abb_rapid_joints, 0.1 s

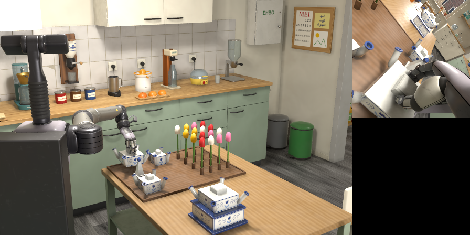R joints 89 -22 -81 54 53 -101 119, 526 -266 114, 0 0 -100, -87 -49 0, 32, tips 13 15 105, 20 60 106, 5 60 105, -9 34 50. Torso joints 823. Base. Camera -1342 -463 833, 96 -1 -28, -2 -100 -1
MoveAbsJ [89.2,-21.9,-81.3,53.6,53.0,-100.5,118.7], vmax, fine, tool0;
g_MoveTo 32.3;
Set_thumb [12.8,15.1,104.7];
Set_index [20.4,59.9,105.7];
Set_middle [4.6,60.1,105.1];
Set_ring [-8.5,33.8,50.2];
Set_torso [822.7];
Set_base [0.0,0.0,0.0];

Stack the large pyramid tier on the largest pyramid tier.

MoveAbsJ [92.1,-14.3,-84.5,50.6,51.9,-103.7,114.0], vmax, fine, tool0;
g_MoveTo 17.5;
Set_thumb [14.8,41.3,97.5];
Set_index [18.8,46.0,102.3];
Set_middle [4.3,46.9,100.1];
Set_ring [-8.6,34.8,48.6];
